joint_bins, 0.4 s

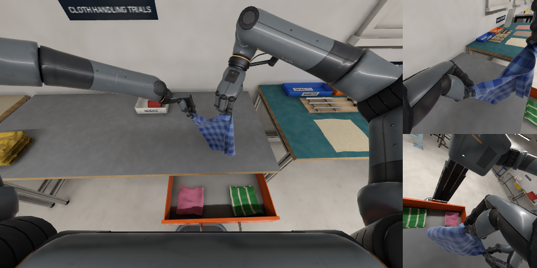R joints 81 57 -60 96 133 -99 -84, 486 -96 1157, 0 0 -100, -84 54 0, 0, tips 13 37 123, 24 49 124, 6 53 126, -13 47 121. L joints 108 61 -117 108 135 -14 10, 571 42 1056, -25 -42 -87, -85 52 -1, 0, tips 17 -42 124, 24 -53 125, 6 -52 125, -13 -48 121. Torso joints 736. Base. Head 0 52. Camera 125 0 1484, 62 0 -79, 0 -100 0

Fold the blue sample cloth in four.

125 133 128 137 129 129 126 0 128 128 128 128 128 128 128 128 128 128 128 128 116 120 160 100 118 83 95 0 128 128 128 128 128 128 128 128 128 128 128 128 128 128 128 128 128 128
